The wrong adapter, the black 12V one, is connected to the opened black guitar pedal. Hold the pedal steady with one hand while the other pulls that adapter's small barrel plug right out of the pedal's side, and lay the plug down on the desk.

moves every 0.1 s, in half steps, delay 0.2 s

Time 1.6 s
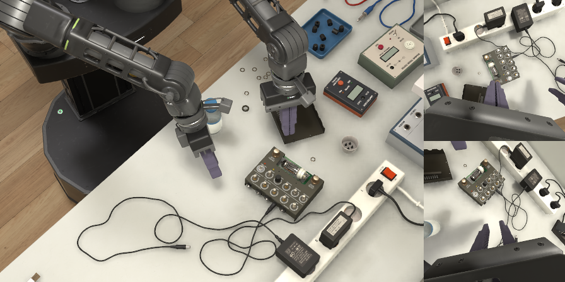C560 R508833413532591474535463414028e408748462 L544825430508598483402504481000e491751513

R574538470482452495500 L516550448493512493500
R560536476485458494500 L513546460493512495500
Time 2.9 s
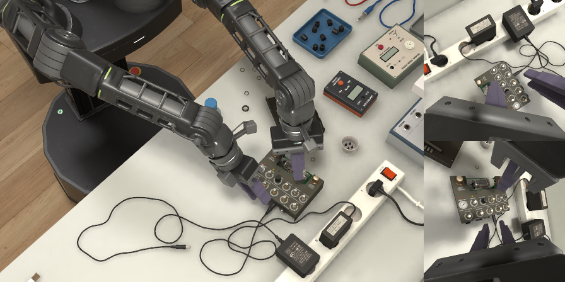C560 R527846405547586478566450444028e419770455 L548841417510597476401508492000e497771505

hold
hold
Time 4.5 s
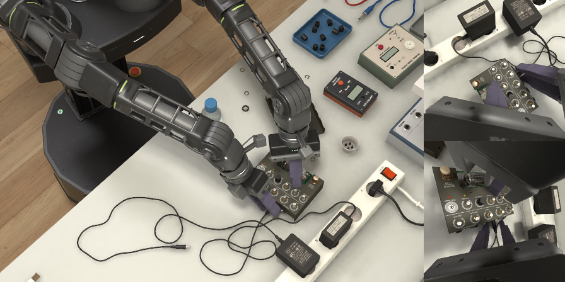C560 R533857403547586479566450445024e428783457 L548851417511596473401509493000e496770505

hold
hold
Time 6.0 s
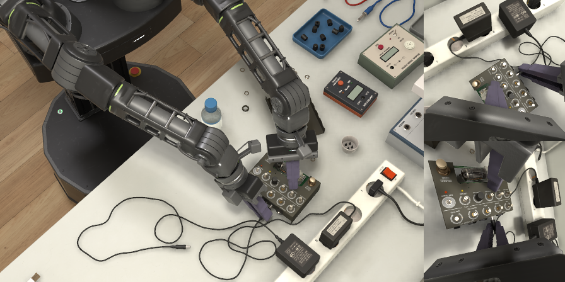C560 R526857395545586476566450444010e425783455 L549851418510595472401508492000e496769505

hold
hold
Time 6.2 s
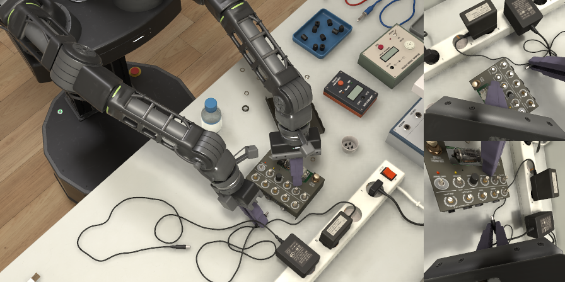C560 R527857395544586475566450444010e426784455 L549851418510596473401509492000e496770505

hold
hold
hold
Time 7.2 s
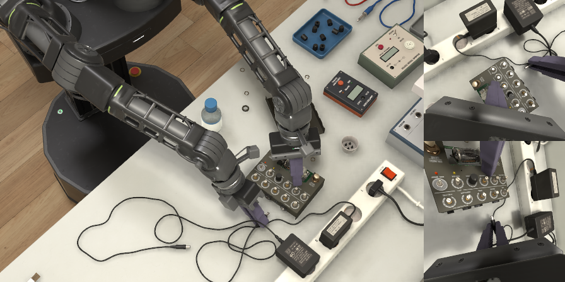C560 R527857395544586475566450444010e426784456 L549851418511596473401509493000e496770505

R479500512503484509500 L498540511
R469500520504476515500 L498534511
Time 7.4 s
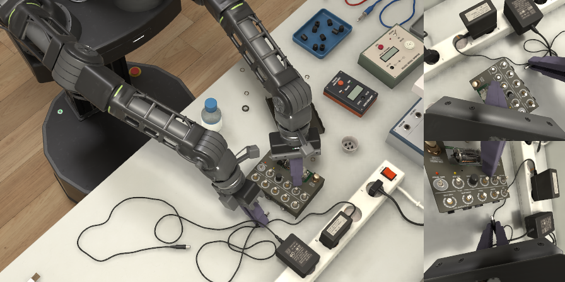C560 R526857395544587476568451445010e426784455 L549851418511596473401509493000e496770505

R461500524505470518500 L497528508
R459502525505470518500 L497522508
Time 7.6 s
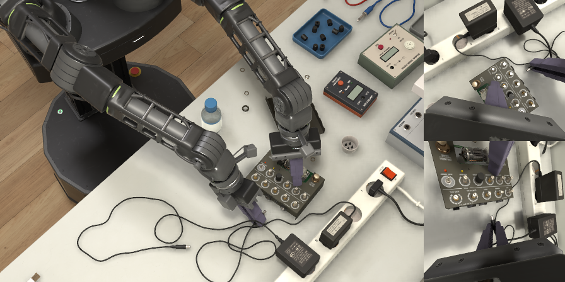C560 R524857397542589480573454450010e425783455 L549851418510596474401509493000e496770505

R464506524504472515500 L498516506
R469512520504476515500 L497512505
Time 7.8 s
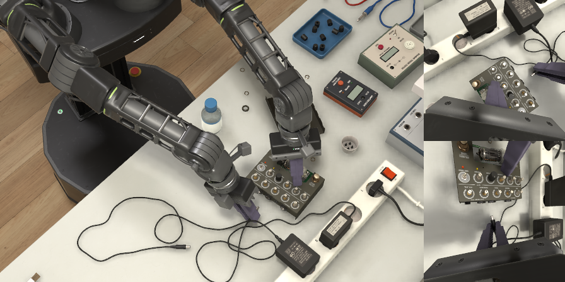C560 R520857399538592486582460458010e423782454 L549851418510596474401509493000e496771505

R477512516504482512500 L497510505503500499500
R488512511503488507500 L497508505
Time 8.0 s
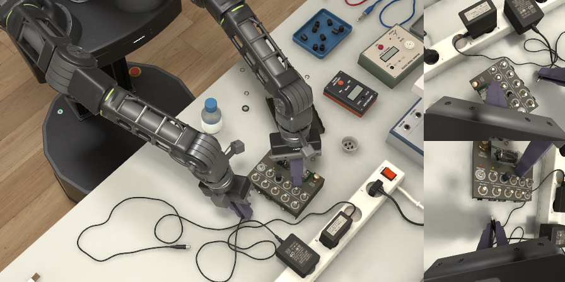C560 R515859402532594492589467468010e423783453 L549851418510596475401509493000e496771505

R492508504501492503500
hold
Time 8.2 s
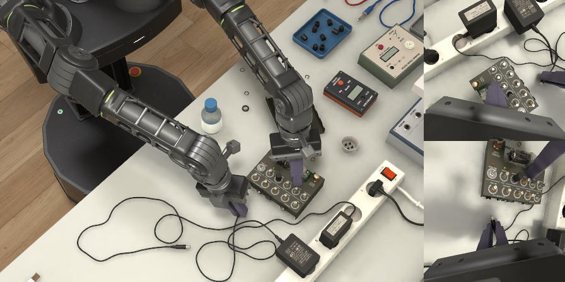C560 R514860403530595495591470471010e424784454 L549851418510596475401509493000e496771505

hold
hold
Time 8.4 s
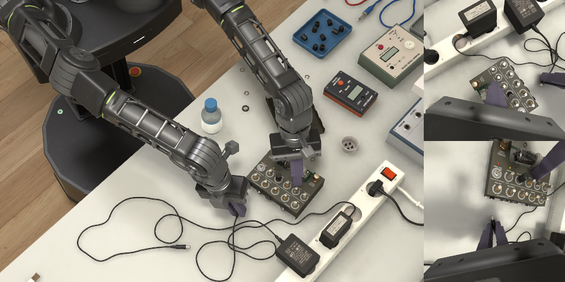C560 R514861403529595496592470474010e424785454 L549851418510596475401509493000e496771505

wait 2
R496500502
hold
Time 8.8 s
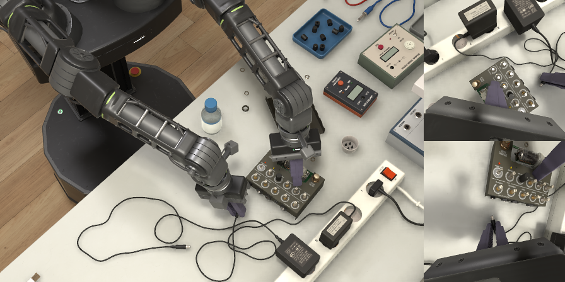C560 R514861403529595495592470474010e424785454 L549851418510596475401509493000e496771505

hold
hold
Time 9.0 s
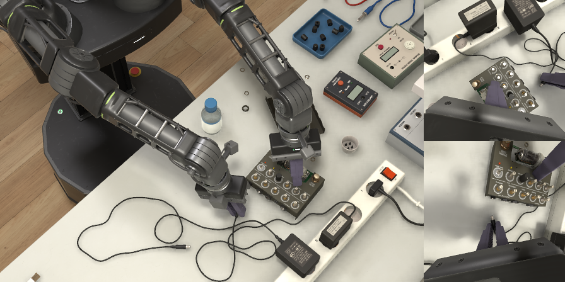C560 R513861403530595495592470474010e424784454 L549851418510596475401509493000e496771505

R496500502499500502517 L498504503
R496498502 L498498503
R496486502 L498486503
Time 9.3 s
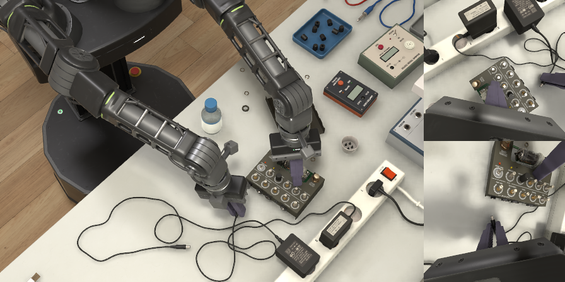C560 R513861403529596495592471474010e424784454 L549851418510596476401509493000e496771505

R496470502 L498470503
R493446503 L498446503
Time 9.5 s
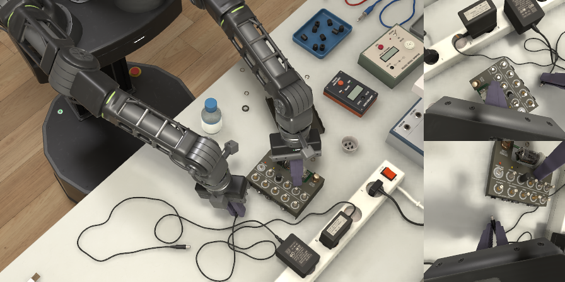C560 R513860403529596495592471474010e424784454 L549850418510597476401509493000e496771505

R489430505 L497428505
R483422508 L494420508
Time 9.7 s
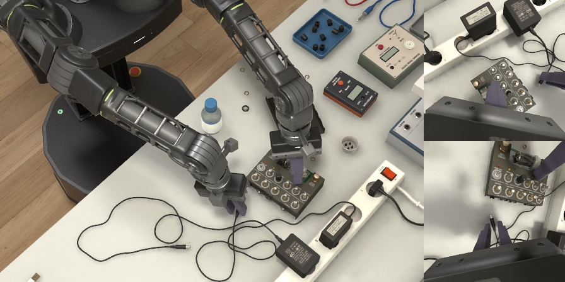C560 R513855403529596495592471474027e423781454 L549845418510597476401509493000e495769505

R478424507 L494422513
R479440505e482478495 L494438513
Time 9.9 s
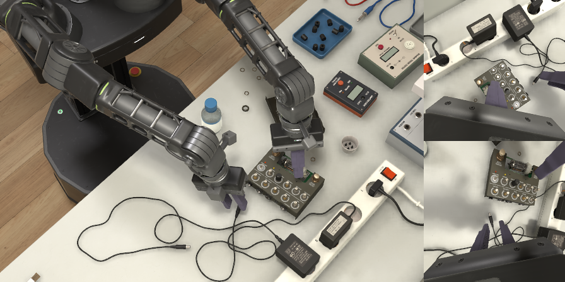C560 R511846403529596495592471474027e420775453 L548836419510597476401509493000e495766506

R485458504e488490497 L495458511
R491480503e496494499 L497480508
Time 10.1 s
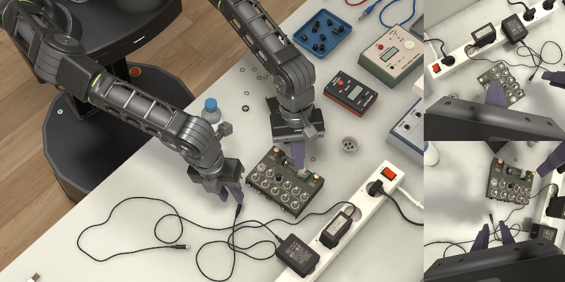C560 R509838404529596495592471474027e418771453 L548828420510597476401509493000e495763508

R496492502
hold
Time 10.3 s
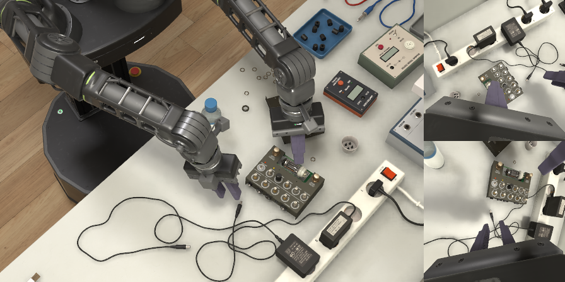C560 R508836404529596495592471474027e417770453 L548826420510597476401509493000e495762508

hold
hold
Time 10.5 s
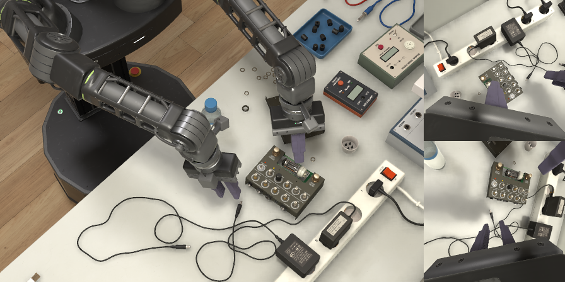C560 R508836404529596495592471474027e417770453 L548827420510597476401509493000e495762508

L498498503
hold
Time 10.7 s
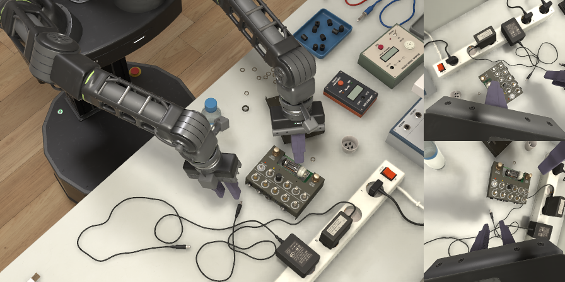C560 R508836404529596495592471474027e417770453 L548827420510597476401509493000e495762508

hold
hold
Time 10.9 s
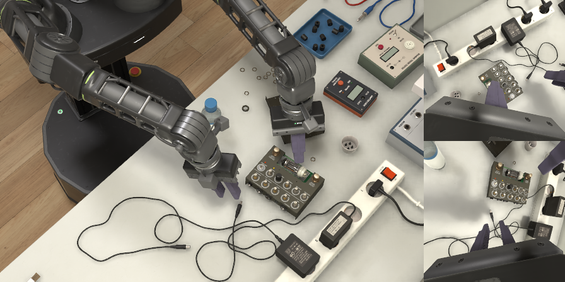C560 R508836404529596495592471474027e417770453 L548827420510597476401509493000e495762508

hold
hold
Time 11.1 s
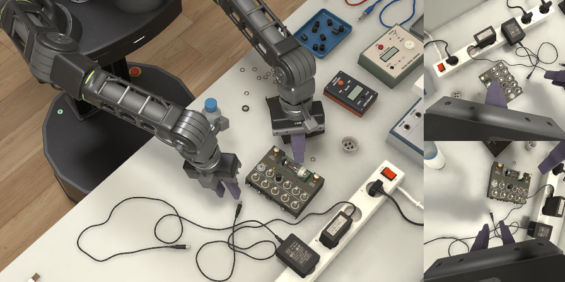C560 R508836404529596495592471474027e417770453 L548827420510597476401509493000e495762508

done
